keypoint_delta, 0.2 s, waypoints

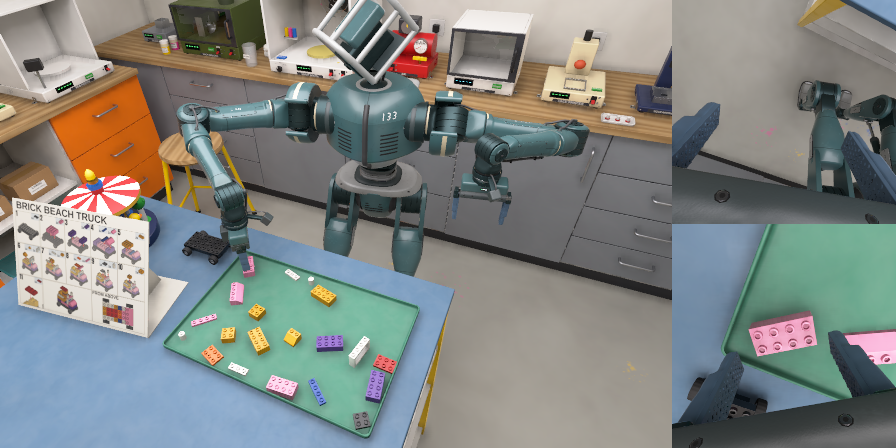R -299 846 852, -1 100 0, 24 0 -97, 78. L 345 758 882, 1 100 -1, -97 1 25, 110. Base. Camera 906, -3 66 75, 100 5 0

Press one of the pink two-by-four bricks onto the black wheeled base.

R500504500500500500499499500 L500500500 B500500500
